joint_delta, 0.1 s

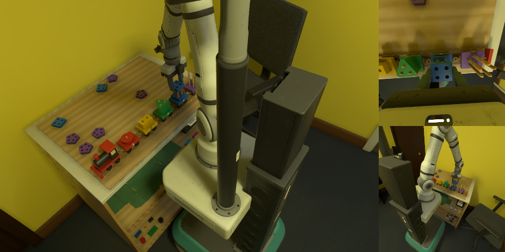R joints 26 13 131 0 36 -26, 395 -163 892, 0 0 -100, 1 -100 0, 49. Torso joints 444. Base. Camera -268 459 1620, 47 -48 -74, -77 -63 -9

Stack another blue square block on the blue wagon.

R500533510500456500490 B500500500
